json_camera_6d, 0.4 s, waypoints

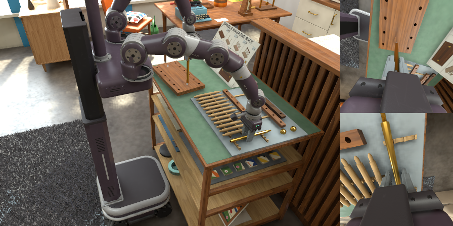R 367 112 1282, 0 79 62, 34 58 -74, 30. L 104 -313 1519, 2 79 62, 89 -29 35, 14. Base. Camera 908, -1 -79 -62
{"right": {"position": [0.367, 0.112, 1.282], "rotation": [0.941, -0.207, 0.269, 0.339, 0.583, -0.738], "gripper": 0.030}, "left": {"position": [0.104, -0.313, 1.519], "rotation": [-0.457, -0.542, 0.706, 0.889, -0.294, 0.350], "gripper": 0.014}, "base": [0.000, 0.000, 0.000]}

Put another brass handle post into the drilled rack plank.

{"right": {"position": [0.368, 0.113, 1.283], "rotation": [0.941, -0.208, 0.268, 0.339, 0.582, -0.739], "gripper": 0.000}, "left": {"position": [0.104, -0.313, 1.519], "rotation": [-0.456, -0.542, 0.705, 0.890, -0.292, 0.351], "gripper": 0.000}, "base": [0.000, 0.000, 0.000]}
